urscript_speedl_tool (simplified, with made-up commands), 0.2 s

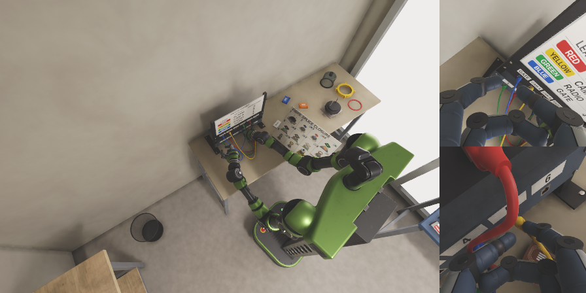R 153 1631 943, -7 75 66, 99 12 -2, 0, tips 0 -4 144, 12 21 150, -12 -22 98. L -27 1400 678, -40 55 74, 51 -53 67, 0, tips 0 13 146, 12 -21 146, -12 22 97. Base. Camera 2552, -4 89 45, 100 5 0

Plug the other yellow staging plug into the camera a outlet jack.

right: speedl(in_tool([-0.001, 0.005, 0.001, 0.07, 0.00, -0.12]), a=5)
right: rq_move(255)
right: set_thumb([0.000, 0.000, 0.000])
right: set_index([0.000, 0.000, 0.000])
right: set_middle([0.000, 0.000, 0.000])
left: speedl(in_tool([0.000, 0.000, 0.000, 0.00, 0.00, 0.00]), a=5)
left: rq_move(255)
left: set_thumb([0.000, 0.000, 0.000])
left: set_index([0.000, 0.000, 0.000])
left: set_middle([0.000, 0.000, 0.000])
set_base([0.000, 0.000, 0.00])
